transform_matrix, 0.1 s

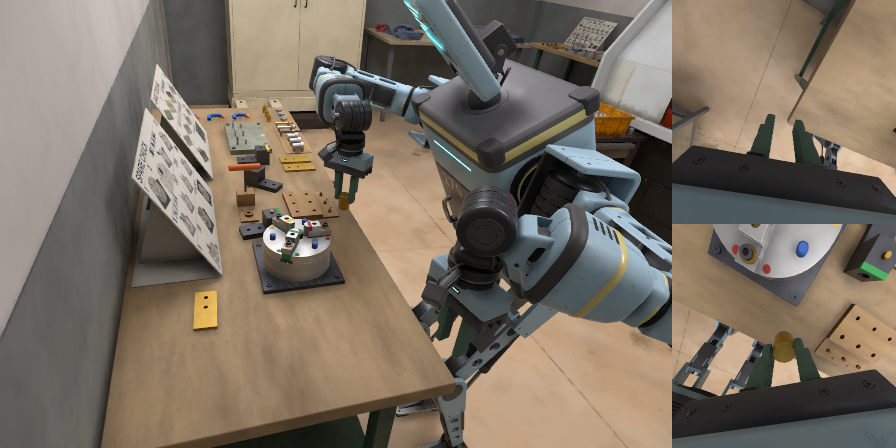R 375 -116 131, 1 0 -100, 68 -73 0, 28. L 382 428 182, 0 1 -100, 22 -98 -1, 26. Base. Camera 714 813 661, -28 -80 -53, -96 28 8
right matrix: 0.732 0.682 0.008 0.375 0.682 -0.732 0.005 -0.116 0.009 0.002 -1.000 0.131; gripper: 0.028
left matrix: 0.977 0.215 -0.002 0.382 0.215 -0.977 0.006 0.428 -0.001 -0.006 -1.000 0.182; gripper: 0.026
base: 0.000 0.000 0.000

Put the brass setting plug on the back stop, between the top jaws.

right matrix: 0.732 0.681 0.008 0.410 0.681 -0.732 0.004 -0.094 0.009 0.002 -1.000 0.158; gripper: 0.023
left matrix: 0.977 0.215 -0.002 0.383 0.215 -0.977 0.006 0.428 0.000 -0.006 -1.000 0.182
